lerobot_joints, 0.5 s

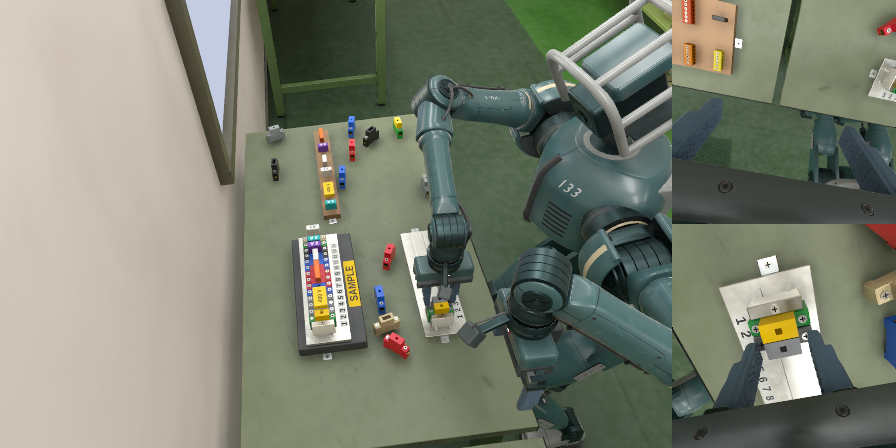R joints 114 -8 -108 86 -64 72 -4, 368 120 60, 0 0 -100, 100 1 0, 44. L joints 165 70 -132 101 -61 115 -152, 338 401 279, 0 -1 -100, -1 -100 1, 110. Torso joints 261. Base. Camera 582 780 1028, -1 -68 -73, -99 9 -7
{"right_j1.pos": 113.7, "right_j2.pos": -8.2, "right_j3.pos": -108.1, "right_j4.pos": 86.2, "right_j5.pos": -64.0, "right_j6.pos": 71.9, "right_j7.pos": -4.0, "right_grip.pos": 40, "left_j1.pos": 165.0, "left_j2.pos": 69.6, "left_j3.pos": -132.1, "left_j4.pos": 100.7, "left_j5.pos": -61.5, "left_j6.pos": 115.2, "left_j7.pos": -151.9, "left_grip.pos": 100, "t1.pos": 261.0, "forward.pos": 0.0, "left.pos": 0.0, "turn_left.pos": 0.0}

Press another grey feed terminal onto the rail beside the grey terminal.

{"right_j1.pos": 116.6, "right_j2.pos": 0.5, "right_j3.pos": -106.9, "right_j4.pos": 95.8, "right_j5.pos": -64.1, "right_j6.pos": 72.8, "right_j7.pos": -13.9, "right_grip.pos": 43, "left_j1.pos": 165.1, "left_j2.pos": 69.5, "left_j3.pos": -132.0, "left_j4.pos": 100.6, "left_j5.pos": -61.4, "left_j6.pos": 115.2, "left_j7.pos": -151.9, "left_grip.pos": 100, "t1.pos": 260.3, "forward.pos": -0.1, "left.pos": -0.1, "turn_left.pos": 0.0}
